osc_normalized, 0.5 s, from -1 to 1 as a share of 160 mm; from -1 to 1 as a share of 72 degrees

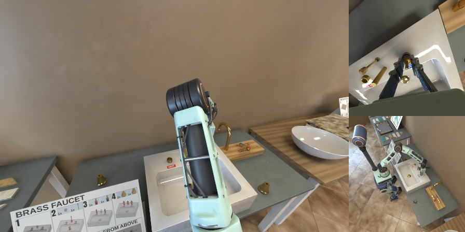R 519 -214 189, 1 2 -100, -25 -97 -2, 23. Base. Camera 7 110 764, 83 -24 -51, -28 -96 0

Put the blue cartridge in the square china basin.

[0.001, -0.001, -0.029, 0.000, 0.000, 0.000, 1.00, 0.000, 0.000, 0.000]
